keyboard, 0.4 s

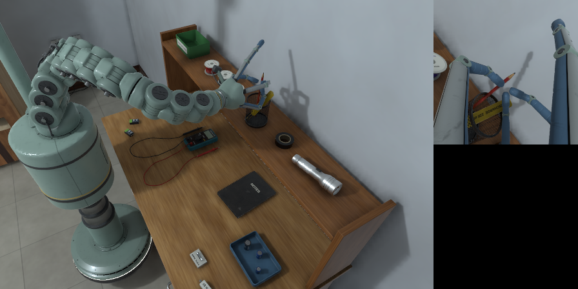R 157 594 862, 74 15 66, 66 6 -75, 15, tips 0 -14 166, 124 -40 177, 8 11 166, -8 11 166, -124 -40 177. Camera 1861, 0 72 69, 100 0 0

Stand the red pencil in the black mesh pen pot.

> a3 r11 s3 index 6 -2 -6 little -7 -2 -6
